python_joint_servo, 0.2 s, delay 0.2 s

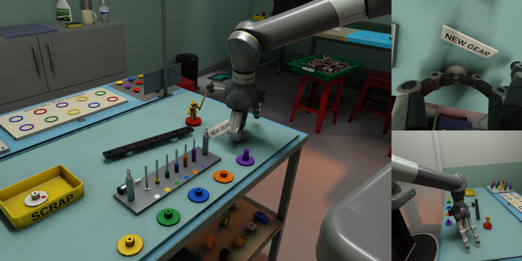R joints 63 66 69 107 -98 77 76, 588 -145 34, 5 -7 -100, 49 -87 9, 7, tips 0 -17 156, 30 115 164, 0 13 158, -30 116 164. Torso joints 733. Base. Camera 34 471 493, 68 -55 -49, -62 -79 3
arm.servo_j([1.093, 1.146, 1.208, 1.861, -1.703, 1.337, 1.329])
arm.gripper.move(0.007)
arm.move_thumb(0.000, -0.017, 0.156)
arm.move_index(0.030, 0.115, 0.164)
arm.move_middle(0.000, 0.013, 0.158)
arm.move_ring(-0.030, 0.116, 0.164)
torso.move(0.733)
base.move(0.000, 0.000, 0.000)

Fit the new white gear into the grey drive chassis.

arm.servo_j([1.127, 1.059, 1.294, 1.853, -1.621, 1.420, 1.238])
arm.gripper.move(0.000)
arm.move_thumb(0.000, -0.008, 0.153)
arm.move_index(0.030, 0.103, 0.173)
arm.move_middle(0.000, 0.000, 0.152)
arm.move_ring(-0.030, 0.103, 0.173)
